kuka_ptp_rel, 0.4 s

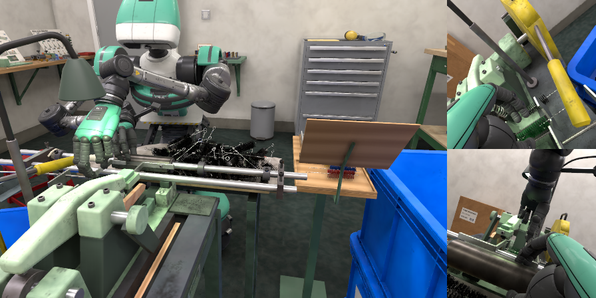R joints 80 29 -71 116 -10 -68 91, 642 52 765, 60 37 -71, 78 -8 62, 42, tips 15 20 124, 24 73 125, 7 79 125, -10 41 61, -21 40 55. L joints 107 9 -55 57 44 -80 31, 781 43 809, 0 0 -100, -99 11 0, 30, tips 15 -24 124, 24 -69 125, 7 -69 125, -10 -40 66, -21 -39 60. Torso joints 45. Base. Camera 1318 375 1092, -92 -10 -39, -10 99 -1

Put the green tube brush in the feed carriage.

R: PTP_REL {A1 -1.23, A2 5.67, A3 1.30, A4 3.68, A5 1.06, A6 1.99, A7 0.18}
R: GRIP(26.7)
L: PTP_REL {A1 -0.02, A2 0.01, A3 0.01, A4 -0.05, A5 0.02, A6 0.04, A7 -0.04}
L: GRIP(29.1)
